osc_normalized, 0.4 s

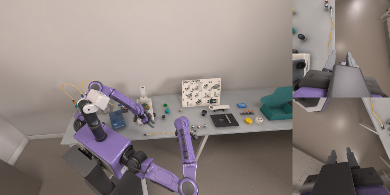R 381 -406 262, 1 -15 -99, 100 8 0, 34. L 428 -129 222, 21 -54 -81, -89 -45 7, 34. Base. Camera -154 -516 1185, 59 44 -68, 55 -83 -6

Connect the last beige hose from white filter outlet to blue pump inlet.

[0.149, 0.079, -0.124, 0.001, -0.001, 0.102, 0.27, -0.010, 0.052, -0.096, 0.105, 0.056, 0.026, 0.27, 0.000, 0.000, 0.000]
